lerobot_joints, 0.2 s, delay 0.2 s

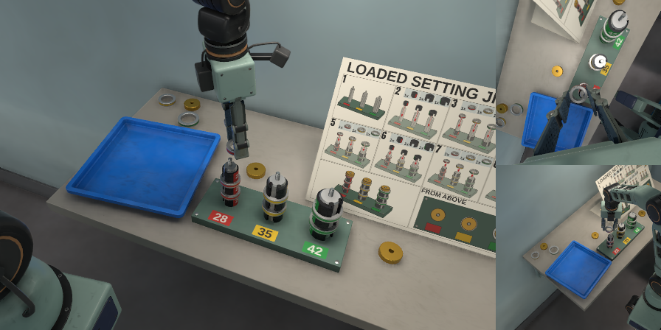R joints 15 13 -13 116 0 47 33, 409 -204 176, 5 -8 -100, -87 -49 -1, 39. Torso joints 347. Base. Camera -133 -334 653, 70 14 -70, 22 -98 2
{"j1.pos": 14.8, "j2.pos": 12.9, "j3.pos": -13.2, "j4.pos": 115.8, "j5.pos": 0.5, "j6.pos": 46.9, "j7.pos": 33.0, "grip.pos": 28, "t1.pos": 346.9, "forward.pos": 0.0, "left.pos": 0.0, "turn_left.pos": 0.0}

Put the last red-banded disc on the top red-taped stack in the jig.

{"j1.pos": 14.4, "j2.pos": 11.7, "j3.pos": -13.3, "j4.pos": 120.0, "j5.pos": 0.0, "j6.pos": 44.5, "j7.pos": 33.5, "grip.pos": 21, "t1.pos": 346.9, "forward.pos": 0.1, "left.pos": 0.0, "turn_left.pos": 0.0}
